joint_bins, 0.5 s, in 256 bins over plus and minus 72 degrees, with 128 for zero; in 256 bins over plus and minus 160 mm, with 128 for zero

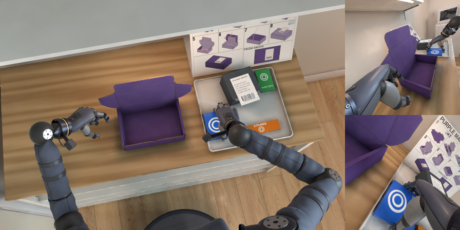R joints 28 53 -44 120 27 -76 56, 497 -245 822, 0 0 -100, 100 -7 0, 96, tips 15 -14 121, 21 107 124, 4 105 125, -12 105 122, -27 96 106. L joints 35 21 -2 89 70 -96 -20, 556 183 932, -19 -40 -90, -68 71 -17, 29, tips 15 -17 125, 15 -77 125, 6 -44 74, -10 -40 66, -21 -39 59. Torso joints 664. Base. Camera 152 39 2115, 31 -9 -95, -25 -97 1

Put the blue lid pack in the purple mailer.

141 130 134 136 143 112 126 240 128 128 128 128 128 128 128 128 128 128 128 128 128 128 128 128 128 128 128 128 128 128 75 128 128 128 128 128 128 128 128 128 128 128 128 128 128 128 128 128 128 128
